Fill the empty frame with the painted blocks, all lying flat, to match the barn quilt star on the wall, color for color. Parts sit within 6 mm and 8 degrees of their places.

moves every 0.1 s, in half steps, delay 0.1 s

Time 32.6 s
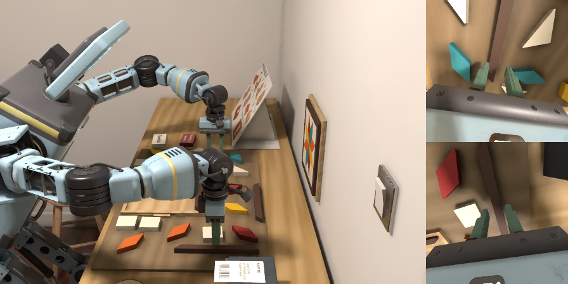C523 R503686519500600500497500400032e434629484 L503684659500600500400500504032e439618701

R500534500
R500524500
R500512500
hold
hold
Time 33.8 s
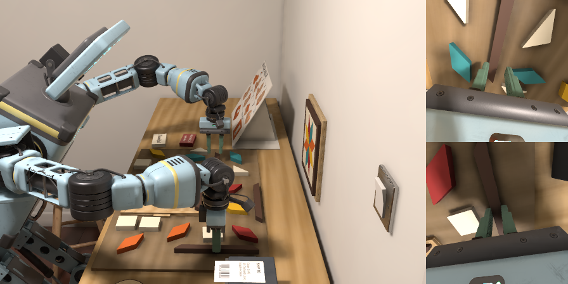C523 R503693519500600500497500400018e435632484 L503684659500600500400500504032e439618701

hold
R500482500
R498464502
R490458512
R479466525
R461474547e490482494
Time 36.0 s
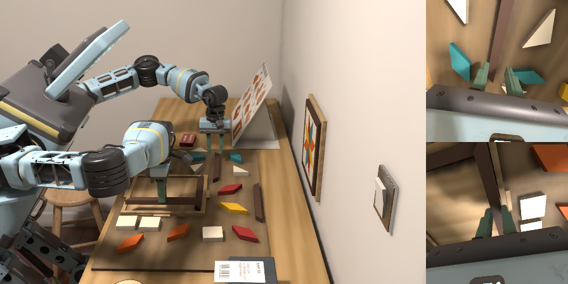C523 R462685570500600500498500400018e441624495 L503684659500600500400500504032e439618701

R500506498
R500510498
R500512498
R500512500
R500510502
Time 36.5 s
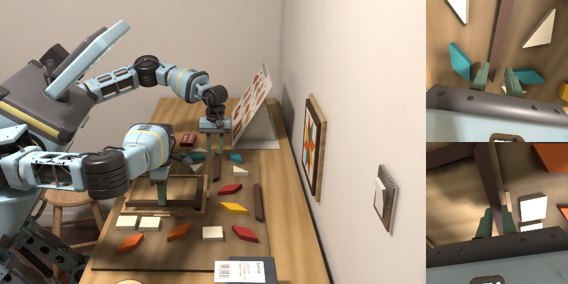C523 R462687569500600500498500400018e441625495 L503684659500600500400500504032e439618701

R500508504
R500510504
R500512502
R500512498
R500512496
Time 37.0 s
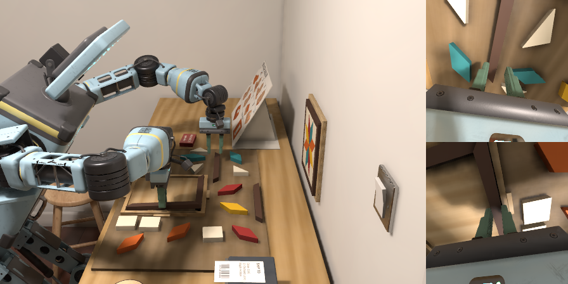C523 R462689570500600500498500400018e442626495 L503684659500600500400500504032e439618701

R502510496
hold
hold
R500500500500500498510
R500500500500500498508
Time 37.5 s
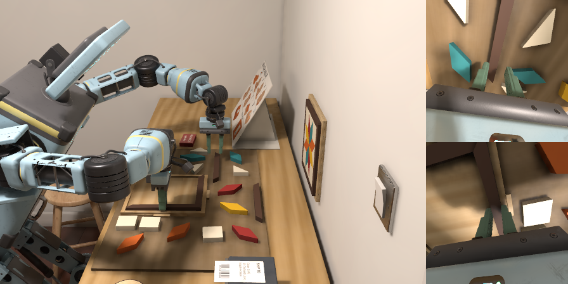C523 R462691569500600500498500400027e442627495 L503684659500600500400500504032e439618701

hold
hold
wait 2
R500490500500500500540
R502480498500500500540
R510476490500500500540e494482496
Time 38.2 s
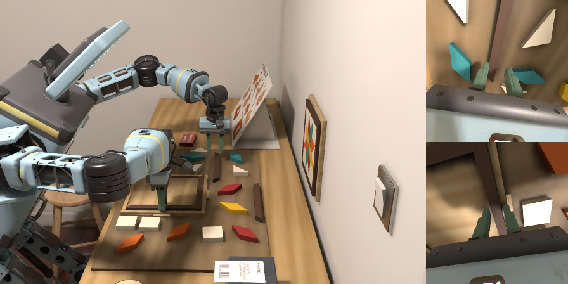C523 R462689569500600500498500400035e441626495 L503684659500600500400500504032e439618701

R521476479500500500527
R545478463500498500500
R566484446500496502500
R576492436500496502500
R576496434500496500500
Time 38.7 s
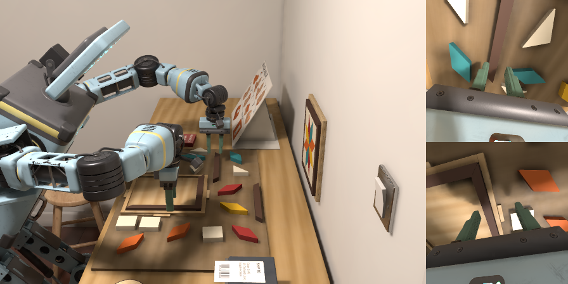C523 R474684560499600500500500400069e438625490 L503684659500600500400500504032e439618701

R578500434500496498500
R578502434500496498500e498504496
R576508436500496500500e502504502
R570510440500496500500e506508506
R553510456
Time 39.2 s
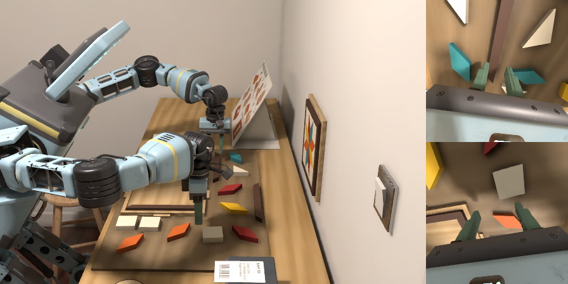C523 R495685542499600501504501400069e438627490 L503684659500600500400500504032e439618701

R531508473498498498500
R516504488
hold
R500500502
hold
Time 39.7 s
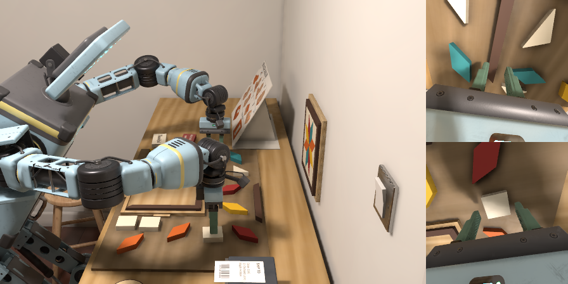C523 R501686537500600500505500400069e439628491 L503684659500600500400500504032e439618701

R500504500
R498516500
R498530500
R500532502
R500524502
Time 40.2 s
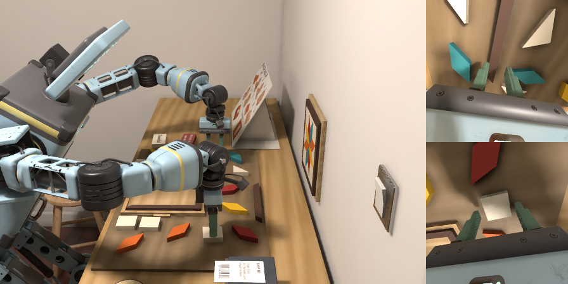C523 R500691537500600500505500400069e439631490 L503684659500600500400500504032e439618701

R500512500
hold
hold
hold
R500500500500500500479
hold
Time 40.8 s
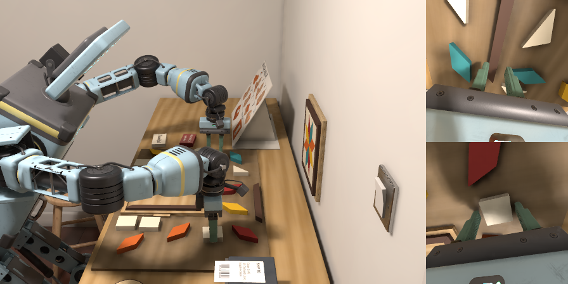C523 R501693537500600500505500400068e439631490 L503684659500600500400500504032e439618701

hold
hold
hold
hold
R500482500500500500490
R498464502
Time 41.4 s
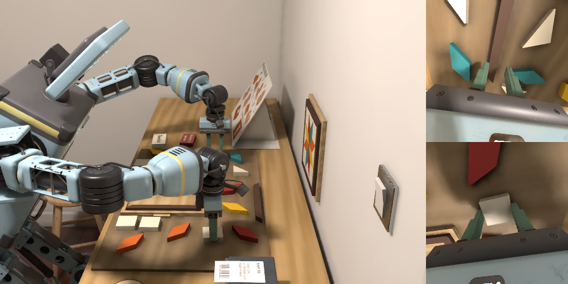C523 R501692537500600500505500400054e439631490 L503684659500600500400500504032e439618701

R494458512
R487464526e502478506
R476472549500502500500e504476514
R464480571500504500500
R459490581500504502500
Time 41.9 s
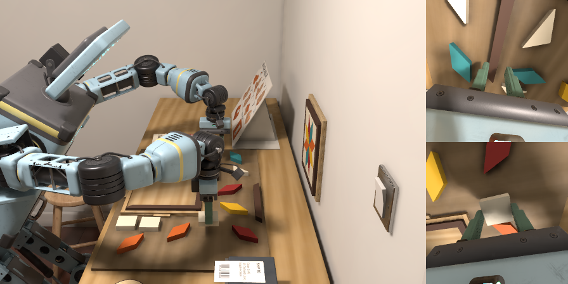C523 R495683547500600500504499400054e440626493 L503684659500600500400500504032e439618701

R457494585502504502500
R457500585502504500500e517494533
R457504587500504500500e519490541
R459508585500504500500e521494547
R462510579500504500500e519498545
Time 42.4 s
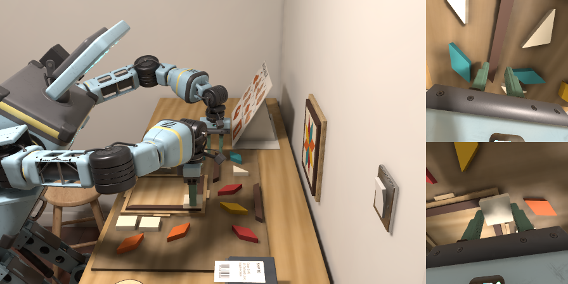C523 R484683570500600500500500400054e445624503 L503684659500600500400500504032e439618701

R470512559e515504536
R481508537502502500500e509502522
R490506514
hold
hold
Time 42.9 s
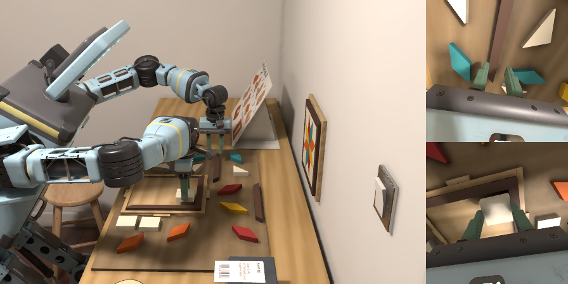C523 R479685579500600500498500400054e447624508 L503684659500600500400500504032e439618701

R502500500
hold
R500506500
R500510500
R502512500
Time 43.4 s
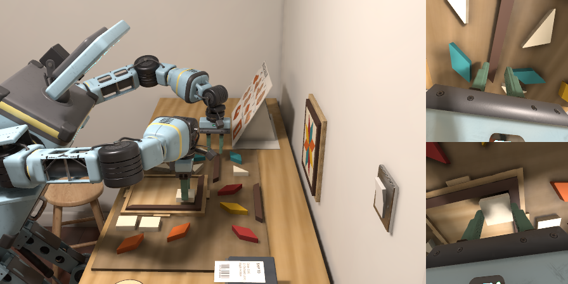C523 R479686579500600500498500400054e447625508 L503684659500600500400500504032e439618701

R502510500
R500512500
R500512498
R502510496
R504508496
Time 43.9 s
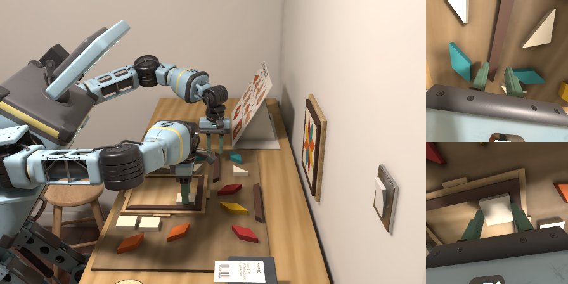C523 R479689579500600500498500400054e448627508 L503684659500600500400500504032e439618701

R504508496
hold
hold
R502502498498500500510
R502502498498500500508
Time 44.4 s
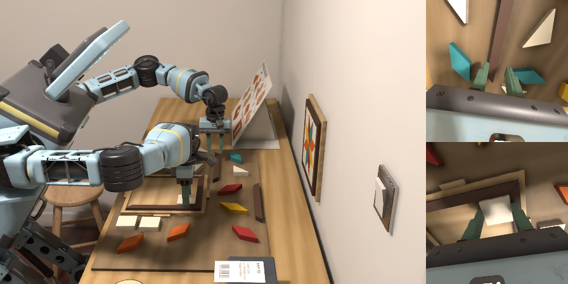C523 R480690578500600500498500400062e448627508 L503684659500600500400500504032e439618701

hold
hold
hold
hold
R492478488500496500490 L500498488
R483458475500494500500 L501496474
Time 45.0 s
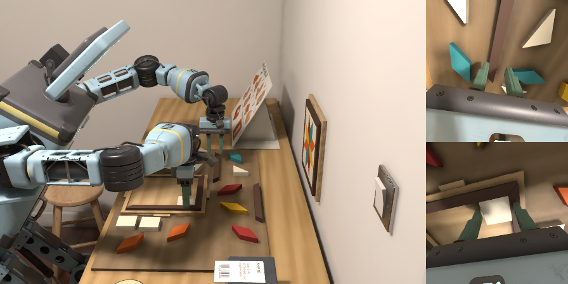C523 R479689577499600499499499400052e447626507 L503684658500600500400500504032e439618700

R470454449502488498500e472474447 L502498450
R456466427500482500500e460478425 L502502434
R449480414500480500500 L502502442
R447492412500478500500 L501500462
R445500412500478502500 L500502484
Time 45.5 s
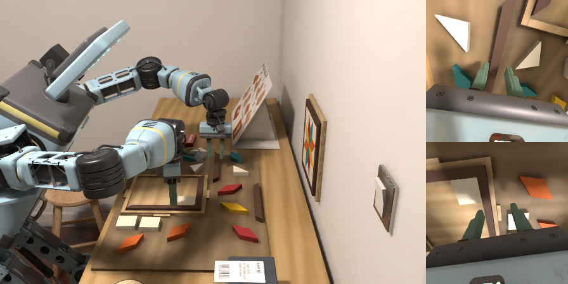C523 R468681558501600500515500401052e436623488 L503684645500600500400500504032e443618692

R447500412498478502500
R447500412498478500500e426508422
R447500414500478500500
R445502412500478502500
R447502410498478502500
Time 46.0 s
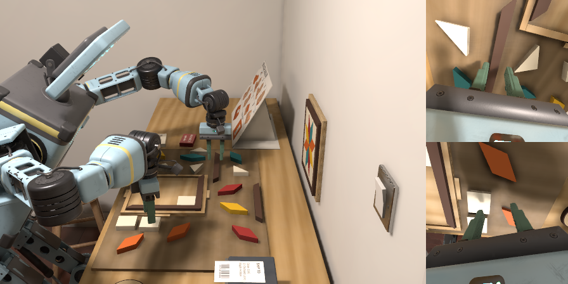C523 R453681534500600500535500406052e415627467 L503684644500600500400500504032e443618692

R449500414498480500500
R451500419500480500500
R464500441500486502500 L500500500
R477500463498492502500
R490500484
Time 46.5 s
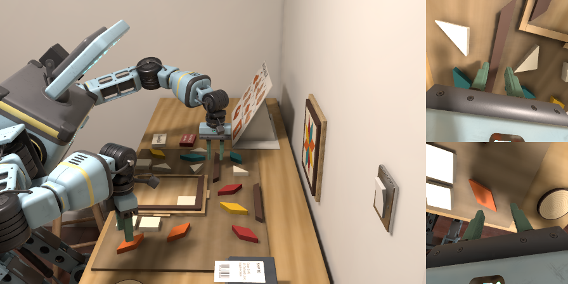C523 R443681516500600500549500413052e394633457 L503684644500600500400500504032e443618692

R498500496500498500500
hold
hold
L504516500502500498500
L506530500
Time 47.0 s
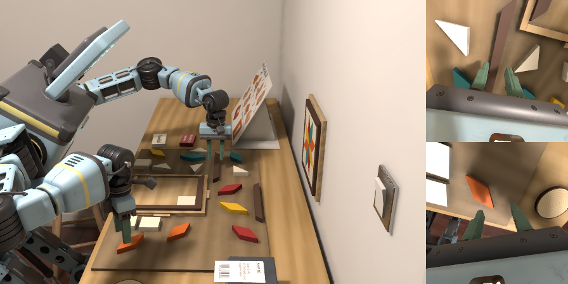C523 R442681516500600500550500413052e393633456 L503685644500600500400500504032e443618691

L504532500500498500500
L502524500
L500512500500500500500
hold
hold
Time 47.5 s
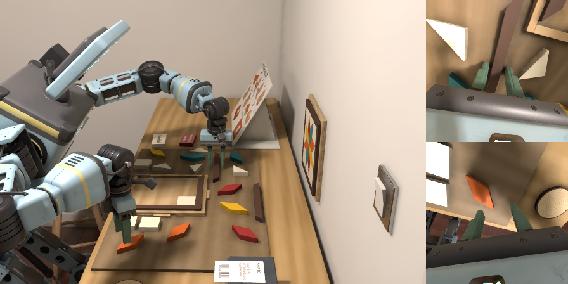C523 R442681516500600500550500413052e393633456 L504690644500600500400500503032e444621691

L500500500500500500480
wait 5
L500500500500500500490
hold
hold
L500482500
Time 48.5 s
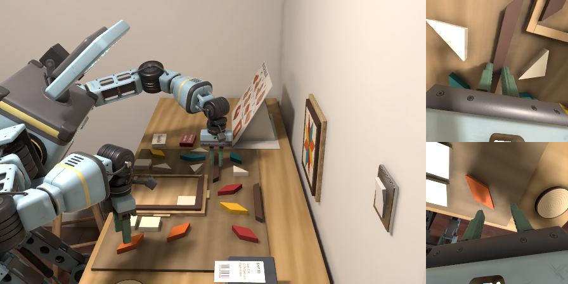C523 R442681516500600500550500413052e393633456 L504690644500600500400500503018e444621691

L498464500500502500500
L492460496500508500500
L484468489500518500500
L469474481500536500500
L453480473500552502500e488480512
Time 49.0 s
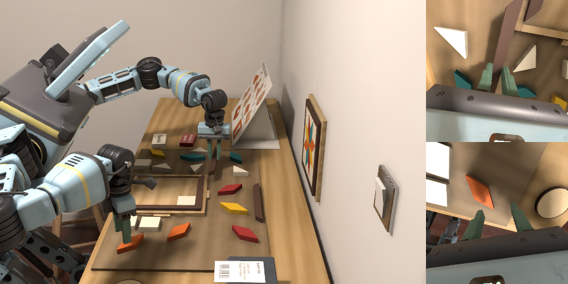C523 R442681516500600500550500413052e393633456 L500681642501600500402501518018e442616692

L445488470500560502500e490486512
L445494468500562500500e490488512
L445498468498564500500
L445500468498564502500
L443500468500562502500
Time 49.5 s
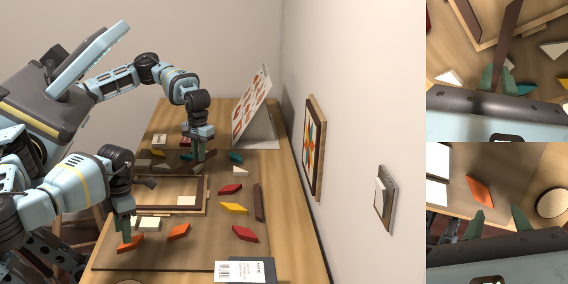C523 R442681516500600500550500413052e393633456 L485680633501600500429500570018e440614696

L443500466500564502500
L443500466500564500500
L445504468500562500500e500494496
L445506468500562502500
L449508472500558502500
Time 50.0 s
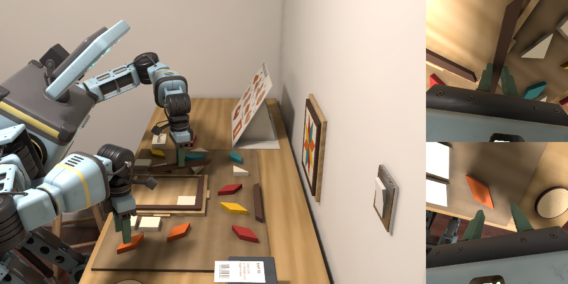C523 R442681516500600500550500413052e393633456 L470681625500600501480499598018e440613695

L461510479498542500500
L478508487498526500500
L490504494
hold
L500500500500500500500
